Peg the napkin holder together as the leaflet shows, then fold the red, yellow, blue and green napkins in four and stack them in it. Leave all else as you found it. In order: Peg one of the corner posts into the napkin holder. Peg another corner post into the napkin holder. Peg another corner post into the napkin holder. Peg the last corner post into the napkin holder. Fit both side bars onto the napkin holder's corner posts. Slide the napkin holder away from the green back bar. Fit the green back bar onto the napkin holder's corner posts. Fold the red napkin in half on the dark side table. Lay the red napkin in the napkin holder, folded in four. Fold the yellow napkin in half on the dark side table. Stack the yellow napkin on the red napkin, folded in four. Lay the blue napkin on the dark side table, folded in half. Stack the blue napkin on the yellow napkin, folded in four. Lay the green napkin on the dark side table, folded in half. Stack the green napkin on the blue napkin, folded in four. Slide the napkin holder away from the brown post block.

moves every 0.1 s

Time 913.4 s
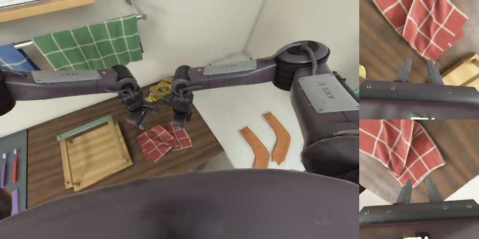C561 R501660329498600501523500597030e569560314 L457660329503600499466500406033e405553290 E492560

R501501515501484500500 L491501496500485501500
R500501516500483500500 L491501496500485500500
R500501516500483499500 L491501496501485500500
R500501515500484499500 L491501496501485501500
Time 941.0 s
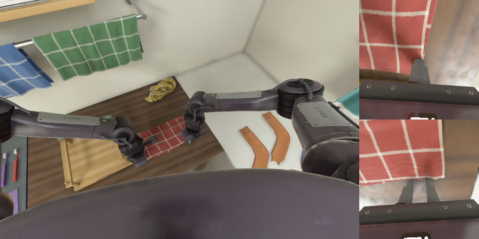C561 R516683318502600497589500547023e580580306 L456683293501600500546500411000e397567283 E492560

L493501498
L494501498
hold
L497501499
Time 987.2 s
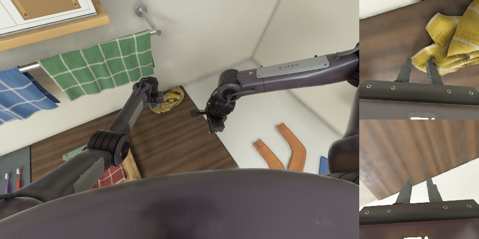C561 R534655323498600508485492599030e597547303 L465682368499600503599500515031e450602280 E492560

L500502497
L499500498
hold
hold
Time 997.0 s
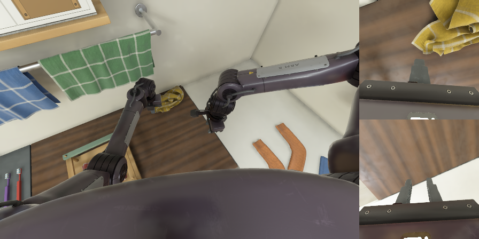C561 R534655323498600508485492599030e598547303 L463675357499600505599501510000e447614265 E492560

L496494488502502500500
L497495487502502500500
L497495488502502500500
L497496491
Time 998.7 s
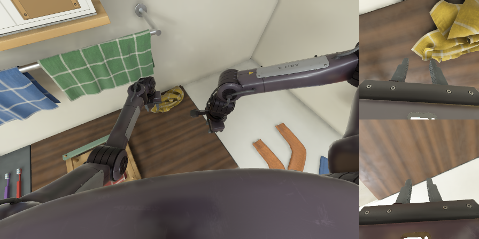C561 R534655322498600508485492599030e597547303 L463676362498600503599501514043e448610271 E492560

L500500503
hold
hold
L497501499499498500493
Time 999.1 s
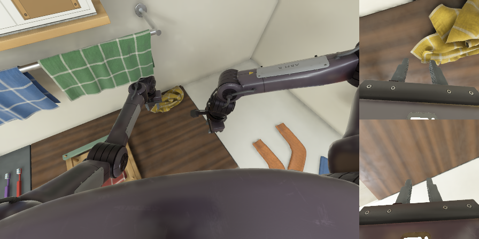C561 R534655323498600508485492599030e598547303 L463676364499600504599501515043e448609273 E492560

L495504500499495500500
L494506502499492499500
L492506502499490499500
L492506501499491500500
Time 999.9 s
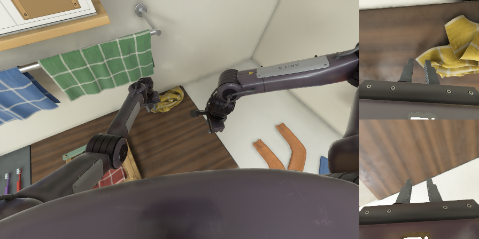C561 R534655323498600508485492599030e598547303 L459683365499600500595501532022e449604278 E492560

L499506498501500500493
L499505498
L499503498500500500494
hold
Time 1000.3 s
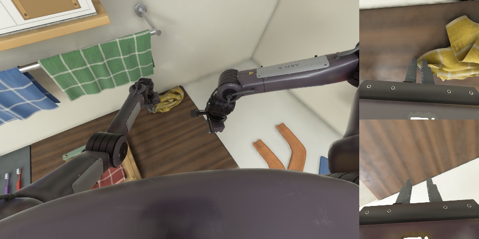C561 R534655323498600508485492599030e598547303 L459685366499600500595501532009e449603279 E492560

L499500497500500500497
hold
L499500497500500500497
hold
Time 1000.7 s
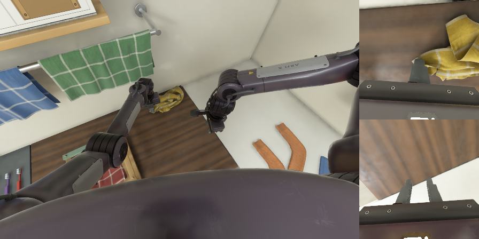C561 R534655323498600508485492599030e597547303 L459685366499600501595501532000e449604278 E492560

hold
L498500496
L497500493
L495500490
L494500489
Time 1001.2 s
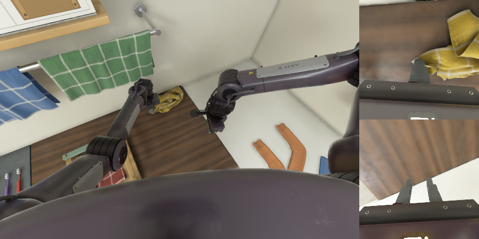C561 R534655323498600508485492599030e597547303 L458685364499600501595501532000e448606276 E492560

L494501488
L494501488
L494500487
L494500487
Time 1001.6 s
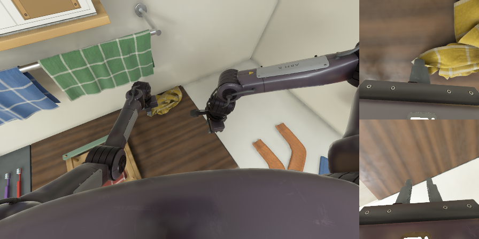C561 R534655323498600508485492599030e597547303 L456685360499600501595501532000e447611270 E492560

L494500488
L494500488
L494500488
L494500489
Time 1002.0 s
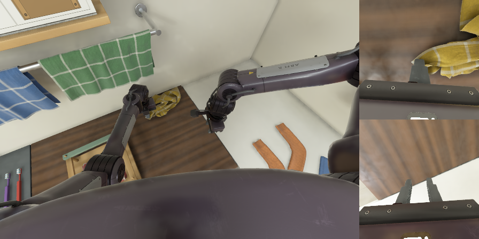C561 R534655323498600508485492599030e598547303 L454685355499600501595501532000e446614265 E492560

L494500489
L494500489
L495500489
L495500489
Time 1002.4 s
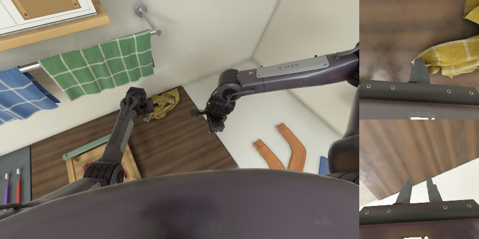C561 R534655323498600508485492599030e598547303 L452685351499600501595501532000e445617260 E492560

L496500491
L497500494
hold
L499500498
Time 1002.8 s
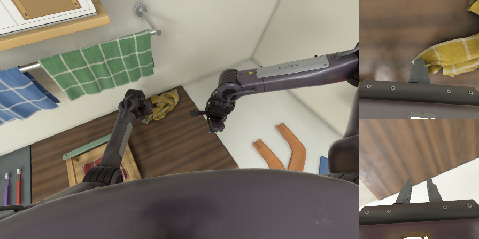C561 R534655323498600508485492599030e597547303 L451685348499600501595501532000e444618258 E492560

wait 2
L499498499500500500510
L499494499500500500516
L501490500
L502487500500500500527
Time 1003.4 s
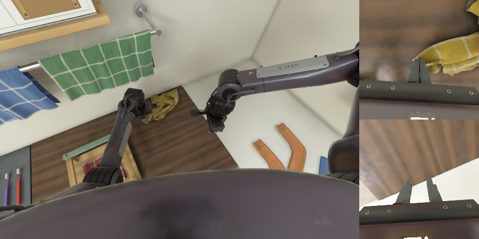C561 R535655323498600508485492599030e598547303 L451682348499600500595501532008e445618258 E492560

L504487501
L506488503501500500510
L505492502
L503495501
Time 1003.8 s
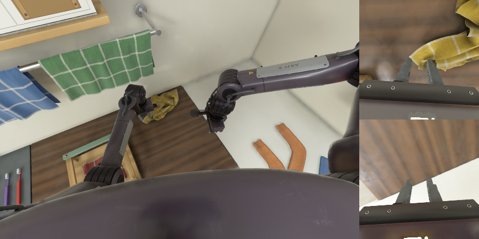C561 R534655323498600508485492599030e597547303 L453678349499600501595501532032e445618258 E492560

L501497500
hold
hold
L499499499500497500500
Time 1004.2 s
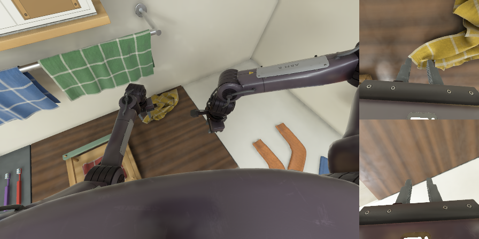C561 R535655323498600508485492599030e598547303 L454677350499600501595501532032e445618259 E492560

L498500499500492500500
L498501499500488500500
L498501499500485499500
L498501500500483499500
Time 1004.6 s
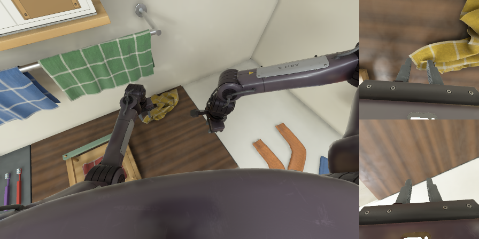C561 R535655323498600508485492599030e598547303 L453678350499600500589501545032e446618259 E492560

L498501499500483500497
L498501499500484500500
L498501499500484500500
L498501500500483500500
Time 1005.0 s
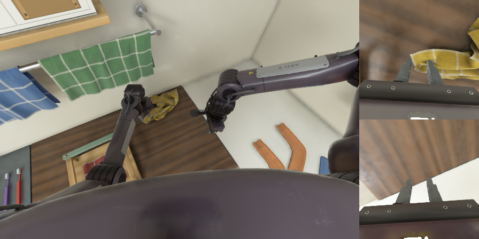C561 R534655323498600508485492599030e598547303 L452679350499600500573500569032e446618259 E492560

L498501500500483500496
L498501499500483500500
L499501499500484500500
L499503500500488500500
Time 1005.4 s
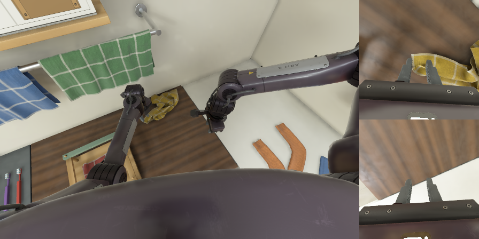C561 R535655323498600508485492599030e598547303 L452680350500600499553501585028e447617260 E492560

L499505500500492500500
L499505499500496500500
L499503499
L499501499
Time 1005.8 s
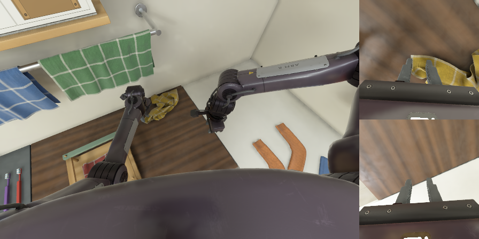C561 R534655323498600508485492599030e598547303 L452682350500600499546501589028e448617261 E492560

L499500498
hold
hold
L499501500
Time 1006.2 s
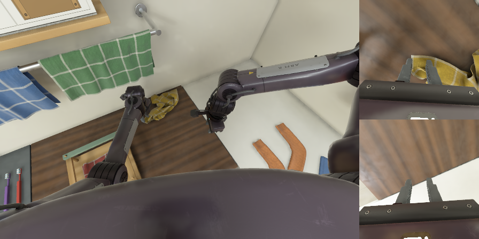C561 R534655323498600508485492599030e598547303 L452682350500600499546501589028e448617261 E492560

L499503500
L500503500
L500503500
L500501500
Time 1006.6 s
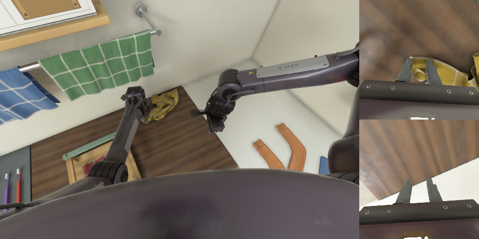C561 R534655323498600508485492599030e598547303 L452684351499600499546501589028e448616261 E492560

hold
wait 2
L499501499
L499503499
L499503499
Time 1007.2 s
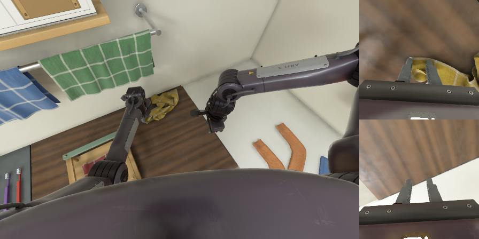C561 R534655323498600508485492599030e598547303 L452685351500600499546501589028e448616262 E492560

L499503499
hold
L499503498500500500495
hold
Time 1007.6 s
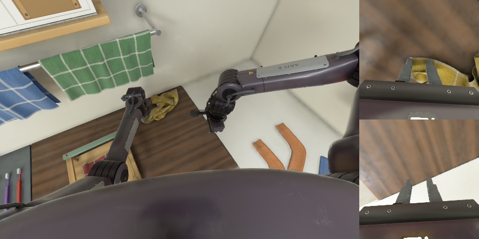C561 R534655323498600508485492599030e597547304 L452685352500600500546500589028e448616262 E492560

hold
hold
L499503498499500500497
hold
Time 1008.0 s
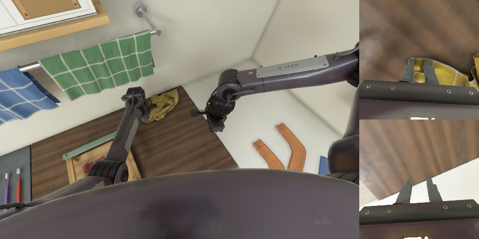C561 R534655323498600508485492599030e597547304 L452685352500600500546500589020e448616262 E492560

L499502498500500500495
hold
L499503497500500500496
hold
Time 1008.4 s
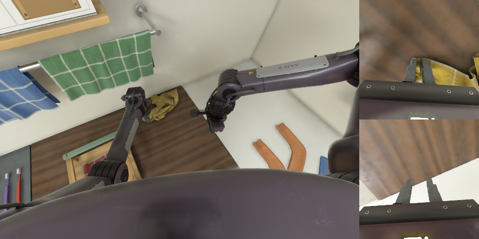C561 R534655323498600508485492599030e597547303 L452685352500600500546500589011e448616262 E492560

L499503497499500500496
hold
L499502498500500500497
hold
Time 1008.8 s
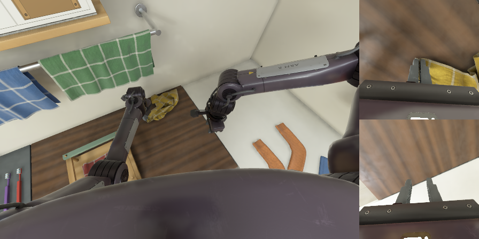C561 R534655323498600508485492599030e597547303 L452685352500600500546500589002e448616262 E492560

L499503497
hold
hold
L499503497499500500504
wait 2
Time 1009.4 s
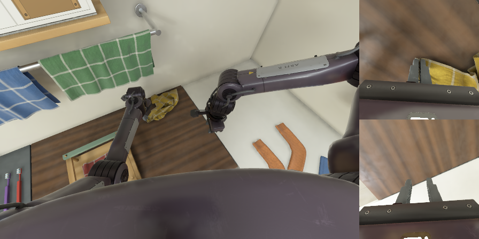C561 R534655323498600508485492599030e597547303 L452685352500600500546500589002e448616262 E492560

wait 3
L499500497
L499497496
L500492496
L500488495
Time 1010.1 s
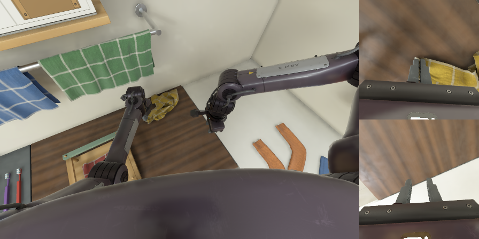C561 R535655323498600508485492599030e598547303 L452683350500600499546501589002e448617261 E492560

L500487494
L500488493500501500500
L501488491501504501500
L502489488502506502500
